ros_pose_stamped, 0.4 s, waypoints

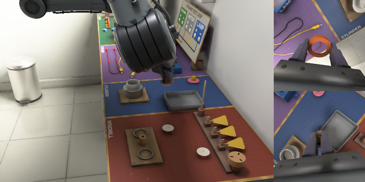R 390 -150 105, 49 16 -86, 30 -95 0, 14. L 401 111 156, 0 0 -100, -98 -21 0, 56. Base. Camera -263 -821 566, 53 69 -49, 79 -61 -2
right_pose: {position: {x: 0.3904, y: -0.1497, z: 0.1049}, orientation: {x: -0.952, y: -0.146, z: -0.265, w: 0.042}}
right_gripper: {position: 0.0139}
left_pose: {position: {x: 0.4011, y: 0.1107, z: 0.1556}, orientation: {x: 0.779, y: -0.627, z: -0.001, w: 0.001}}
left_gripper: {position: 0.0563}
base: {forward: 0.0000, left: 0.0000, turn_left: 0.000}

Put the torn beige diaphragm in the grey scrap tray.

right_pose: {position: {x: 0.4260, y: -0.1991, z: 0.0752}, orientation: {x: -0.961, y: -0.058, z: -0.269, w: 0.015}}
right_gripper: {position: 0.0092}
left_pose: {position: {x: 0.4010, y: 0.1109, z: 0.1555}, orientation: {x: 0.779, y: -0.627, z: -0.002, w: 0.000}}
left_gripper: {position: 0.0463}
base: {forward: 0.0000, left: 0.0001, turn_left: 0.000}
